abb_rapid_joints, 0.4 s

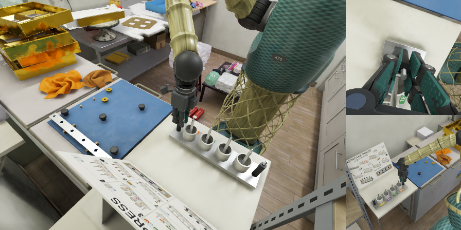R joints 126 30 37 107 -64 -54 -41, 717 -160 87, 0 0 -100, -100 -9 0, 15. Torso joints 699. Camera 1092 81 567, -56 -42 -72, -65 76 7
MoveAbsJ [126.3,29.7,37.3,107.5,-63.9,-53.7,-41.4], vmax, fine, tool0;
g_MoveTo 14.6;
Set_torso [698.7];

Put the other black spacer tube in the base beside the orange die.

MoveAbsJ [126.2,29.7,37.4,107.4,-63.8,-53.7,-41.4], vmax, fine, tool0;
g_MoveTo 39.8;
